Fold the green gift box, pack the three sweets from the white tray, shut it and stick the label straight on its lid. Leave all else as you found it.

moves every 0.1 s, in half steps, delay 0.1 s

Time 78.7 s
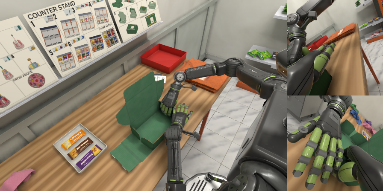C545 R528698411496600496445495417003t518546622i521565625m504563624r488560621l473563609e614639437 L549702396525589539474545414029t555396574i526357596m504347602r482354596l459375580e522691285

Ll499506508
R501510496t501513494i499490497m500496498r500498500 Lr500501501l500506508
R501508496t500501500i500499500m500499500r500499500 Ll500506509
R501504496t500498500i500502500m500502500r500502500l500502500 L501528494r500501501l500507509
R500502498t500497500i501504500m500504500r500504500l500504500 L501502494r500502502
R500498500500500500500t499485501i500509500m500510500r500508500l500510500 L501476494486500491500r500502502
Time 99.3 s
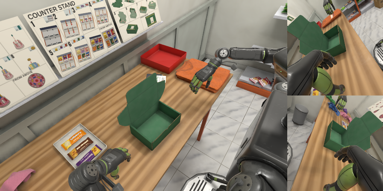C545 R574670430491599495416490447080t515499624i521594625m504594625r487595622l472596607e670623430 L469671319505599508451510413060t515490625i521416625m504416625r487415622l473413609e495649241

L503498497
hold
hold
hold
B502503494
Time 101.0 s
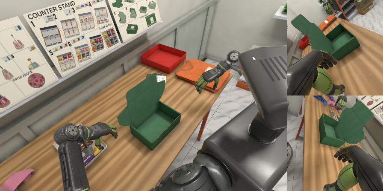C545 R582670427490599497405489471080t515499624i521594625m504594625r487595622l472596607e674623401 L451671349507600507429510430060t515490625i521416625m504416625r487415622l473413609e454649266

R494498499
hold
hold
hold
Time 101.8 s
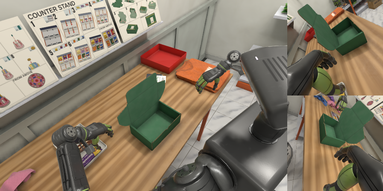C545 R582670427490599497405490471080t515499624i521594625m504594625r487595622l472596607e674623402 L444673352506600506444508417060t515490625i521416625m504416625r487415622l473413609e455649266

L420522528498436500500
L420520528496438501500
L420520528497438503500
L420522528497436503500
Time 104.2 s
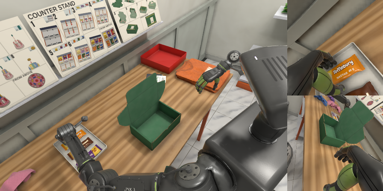C545 R582670427490599497405490471080t515499624i521594625m504594625r487595622l472596607e674623402 L390702373500600501576501435060t515490625i521416625m504416625r487415622l473413609e456655298

Lt500496499i500505500m501505500r500505500l500506500
hold
Lt500495500i500505500r500505500l500505500
Lt500495500i500505500m500504500r500505500l500505500
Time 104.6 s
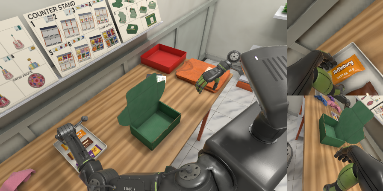C545 R582670427490599497405490471080t515499624i521594625m504594625r487595622l472596607e674623402 L390702373500600501576501435054t515488624i521419625m504419625r487420622l473419609e456655298

Li500505500m500504500r500505500l500506500
Lt500495500i500505500m500504500r500505500l500505500
Lt500500501i500505500m500504500r501500500l500505500
Lt500499500i501500500m500499500r500501500l500501500
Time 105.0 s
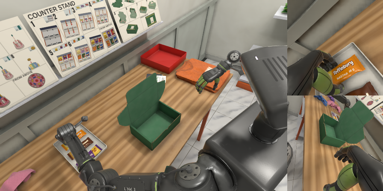C545 R582670427490599497405490471080t515499624i521594625m504594625r487595622l472596607e674623402 L390702373500600501576501435049t515488625i521424625m504423625r488424622l473426609e456655298

Lt500491500i500502500m499500500
Lt501484498i500505499m500502499r500502499
Lt501480497i500508499m500504499r500503499
Lt501482497i500509499
Lt501481497i500510498m500506499l500501500
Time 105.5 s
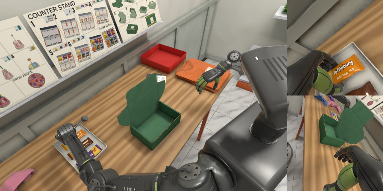C545 R582670427490599497405490471080t515499624i521594625m504594625r487595622l472596607e674623402 L390702373500600501576501435047t515485624i521423625m504423625r487424621l473426609e456655298

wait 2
L502486498
L502464498
L503430497
L513412493500506500500
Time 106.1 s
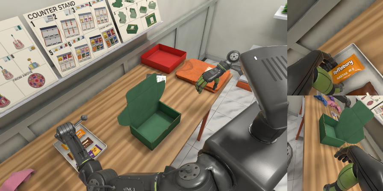C545 R581670428490599497405490471080t515499624i521594625m504594625r487595622l472596607e674623402 L390697373500600500576500435047t516485624i521423625m504423625r487425621l473426609e455653296

L544426478500528500500e486482448
L577452467500548500500
L595470457500558500500
L601476455500564500500
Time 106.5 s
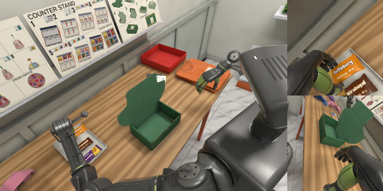C545 R582670427490599497405490471080t515499624i521594625m504594625r487595622l472596607e674623402 L402684368499600500558501419047t516485624i521423625m504423625r487425621l473426609e453651281

L603478455500566500500t499482497i499510499r501502500
L603480457500564498500
L603480457498564498500
L603480457498564498500
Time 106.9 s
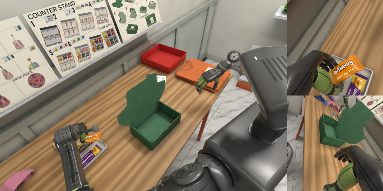C545 R581670427490599497405490471080t515499624i521594625m504594625r487595622l472596607e674623402 L424679358499600500513501401047t515485624i521423625m504423625r488425621l473426609e455648264

L603480457500566498500
L603480457500566498500
L604480461500562498500
L602482469500558498500
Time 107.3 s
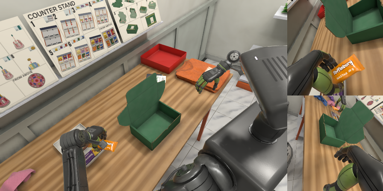C545 R581670427490599497405490471080t515499624i521594625m504594625r487595622l472596607e674623402 L446675348498600500465500406047t515485624i521423625m504423625r488425621l473426609e456643255

L601486492500550498500
L598492519497538497500
L597496550497524497500
L595498577500514498500
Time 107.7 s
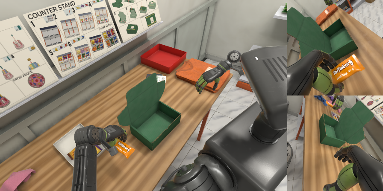C545 R582670427490599497405490471080t515499624i521594625m504594625r487595622l472596607e674623402 L466673347499600500438500422047t515485624i521423625m504423625r488425621l473426609e456646259

L595500596502508498500
L595502604
L596502608
L595502606
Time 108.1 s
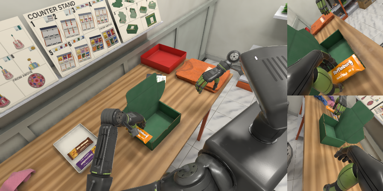C545 R581670427490599497405490471080t515499624i521594625m504594625r487595622l472596607e674623402 L489673370500600500432500427047t515485624i521423625m504423625r488425621l473426609e457658292

L593502606502502500500
L590506601t501482497r500501500
L574520584
L552540560502500500500
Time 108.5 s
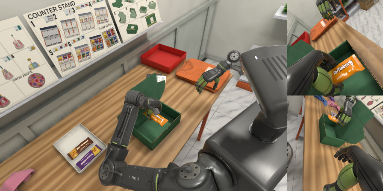C545 R582670428490599497405490471080t515499624i521594625m504594625r487595622l472596607e674623402 L508674390499600500431499428047t515485624i521423625m504423625r488425621l473426609e464660313

L527562531
L506580509
L498586498
L497578495
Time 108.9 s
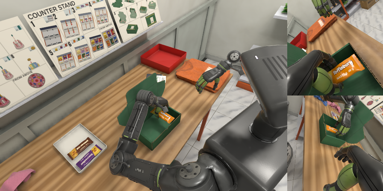C545 R582670427490599497405490471080t515499624i521594625m504594625r487595622l472596607e674623402 L516689399499600500431500428047t515485624i521423625m504423625r488425621l473426609e471668316

L497562497
L498548498500500500500t501486498i500508499m500505499
L500526498t500495500i500503500m500502500r500501500
Lt500501500i500499500m500499500r500499500l500499500
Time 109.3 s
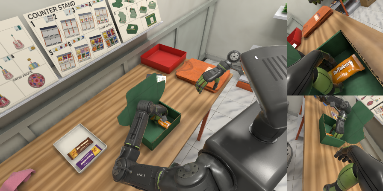C545 R582670427490599497405490471080t515499624i521594625m504594625r487595622l472596607e674623402 L516702399500600500431500428047t515486624i521424625m504423625r488425621l473426609e473672314

Lt500502500i500496500m500496500r500496500l500496500
Lt500503500i500494500m500495500r500495500l500495500
Li500495500
Li500495500m500497500
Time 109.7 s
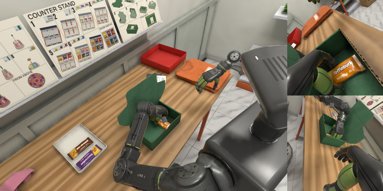C545 R582670427490599497405490471080t515499624i521594625m504594625r487595622l472596607e674623402 L516702399500600501431501428053t515488624i521422625m504420625r488421621l473422609e473672314

Lm500497500
Lt500502500i500496501
hold
Lt500503500i500496501
Lt500501499m500501500
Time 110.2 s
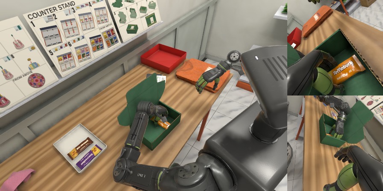C545 R582670427490599497405490471080t515499624i521594625m504594625r487595622l472596607e674623402 L516702399500600501431501428057t515490624i521420625m504417625r488420621l473422609e473672314

L499504496t500499500i500495500
L499494496t500499500
L501442494
L502386491t500502500i500497499m500498500r500495500l500492500
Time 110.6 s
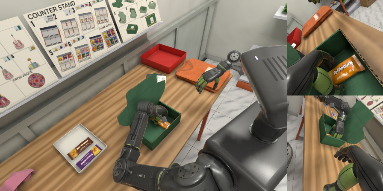C545 R582670428490599497405490471080t515499624i521594625m504594625r487595622l472596607e674623402 L516697399500600500431500428059t515490624i521415626m504418625r488420621l473422609e472670315

L486378474t500501500i500500499
L467402452i500501500
L438438426
L417470404500498500500
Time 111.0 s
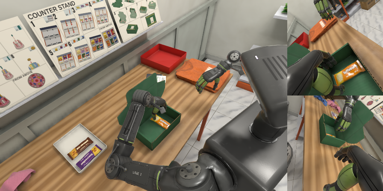C545 R582670428490599497405489471080t515499624i521594625m504594625r487595622l472596607e674623402 L508676389499600501431500428060t515491624i521415625m504416625r488415621l473414609e464662311

L406486392
L404490388
L402492391498498500500
L403492392
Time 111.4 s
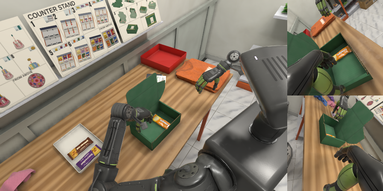C545 R581670427490599497405489471080t515499624i521594625m504594625r487595622l472596607e674623402 L487674366499600501432500426060t515491624i521416625m504416625r488415621l473414609e456657283

L403494394498496500500
L405496402500492500500
L406500425500482500500
L407504451498472500500
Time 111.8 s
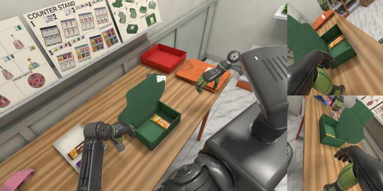C545 R581670427490599497405490471080t515499624i521594625m504594625r487595622l472596607e674623402 L468673348500600501437501423060t515491624i521416625m504416625r488415621l473414609e455648262

L411510479498458500500
L414516499500448500500
L415520513500440500500
L415520521500436502500
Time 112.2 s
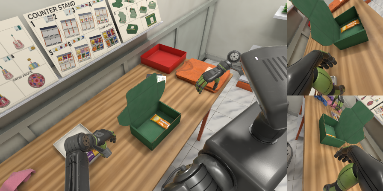C545 R582670427490599497405490471080t515499624i521594625m504594625r487595622l472596607e674623402 L446677345501600500472500404060t515491624i521416625m504416625r488415621l473414609e457640251

L415522523500436502500
L415522523500436502500
L415522523500436502500
L417522524502434502500
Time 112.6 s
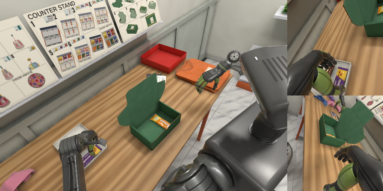C545 R581670427490599497405490471080t515499624i521594625m504594625r487595622l472596607e674623402 L427682350500600500520500402060t515491624i521416625m504416625r488415621l473414609e456645256

L417522524502434502500
L415522523500434502500
L417524522500436502500
L423522523500440502500
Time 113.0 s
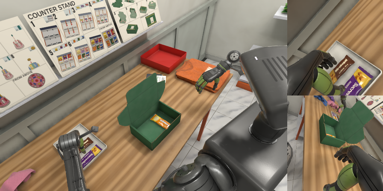C545 R581670427490599497405490471080t515499624i521594625m504594625r487595622l472596607e674623402 L408688355501600500564500423060t515491624i521416625m504416625r488415621l473414609e455652268

L454512514500462502500
L487502505
hold
hold
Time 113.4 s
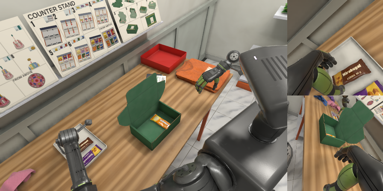C545 R581670427490599497405490471080t515499624i521594625m504594625r487595622l472596607e674623402 L402690358500600500576500435060t515491624i521416625m504416625r488415621l473414609e455654274

hold
hold
L500498502
L500496502
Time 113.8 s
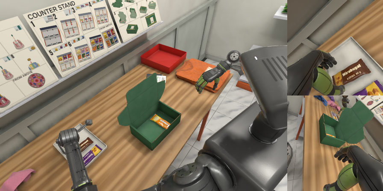C545 R581670427490599497405490471080t515499624i521594625m504594625r487595622l472596607e674623402 L402690358500600500576500435060t515491624i521416625m504416625r488415621l473414609e455654274

hold
hold
hold
L507540503
L513578505
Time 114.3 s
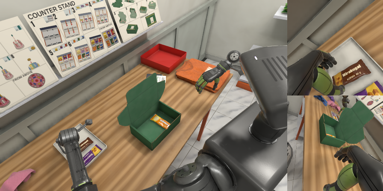C545 R582670427490599497405490471080t515499624i521594625m504594625r487595622l472596607e674623402 L403693358500600501576501435060t515491624i521416625m504416625r488415621l473414609e456655274

L511566504
L504530499500500500500
L502510498
hold
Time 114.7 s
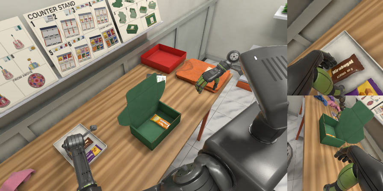C545 R581670427490599497405490471080t515499624i521594625m504594625r487595622l472596607e674623402 L404702359500600501576500435060t515491624i521416625m504416625r488415621l473414609e457659274

hold
Lt500494500i500505500m500505500r500505500l499505500
hold
Lm500505500r500505500l500505500
Lt500495500i500505500m500505500r500505500l500505500
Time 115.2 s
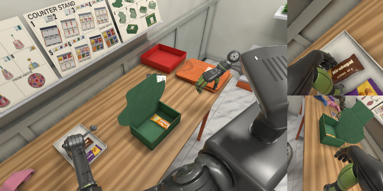C545 R582670427490599497405490471080t515499624i521594625m504594625r487595622l472596607e674623402 L404702359500600500576500435053t515487624i521419625m504420625r488419621l472418609e457659274

Li500505500r500505500l500505500
Lt500501500i500505500m500499500r500505500l500505500
Li500505500r500505500l500505500
Lt500495500i500502500m500501500r499500500l500502500
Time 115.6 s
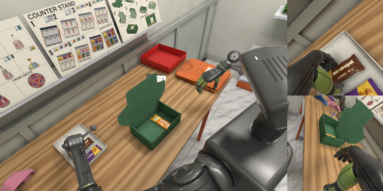C545 R581670427490599497405490471080t515499624i521594625m504594625r487595622l472596607e674623402 L404702359500600501576500435051t515488624i521422626m504422625r488425622l473425609e457659274

Lt501486499i500504500m500504500r499500500
Lt501480497i500507499m500506499r500501500
Li500508498
Lt500481497i500511498m500507499l500501500
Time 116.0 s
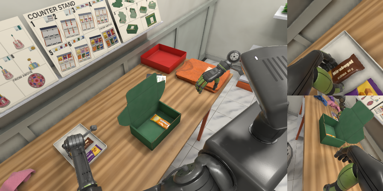C545 R582670427490599497405490471080t515499624i521594625m504594625r487595622l472596607e674623402 L404702359500600501576501435048t515485624i521423626m504423625r487424622l473426609e457659274

Lt500482497r501503499
hold
hold
L502482498
L502458498
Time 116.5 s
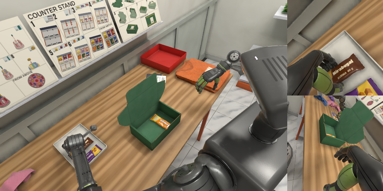C545 R581670427490599497405490471080t515499624i521594625m504594625r487595622l472596607e674623402 L404702359500600500576500435047t516485624i521423625m504423625r488425621l473427609e457659274

L502428500
L510414498500506500500
L536428488500526500500e489464470
L564452482500548500500
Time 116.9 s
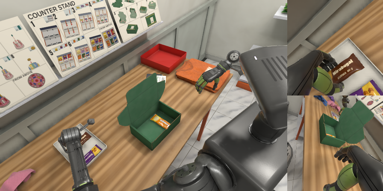C545 R581670427490599497405490471080t515499624i521594625m504594625r487595622l472596607e674623402 L406687359500600500573501431047t516485624i521423625m504423626r488426621l473427609e455654274

L577470477500558500500
L583476476500562498500
L585480475500564498500
L585480475500566500500
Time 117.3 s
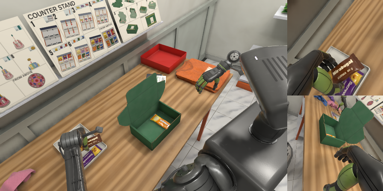C545 R581670427490599497405490471080t515499624i521594625m504594625r487595622l472596607e674623402 L422681353500600500537500407047t516485624i521423625m504423626r488426621l473427609e455647261

L585480475500564498500
L583478476500564498500
L585480475500564498500
L585480477500564498500t499482497r499501500
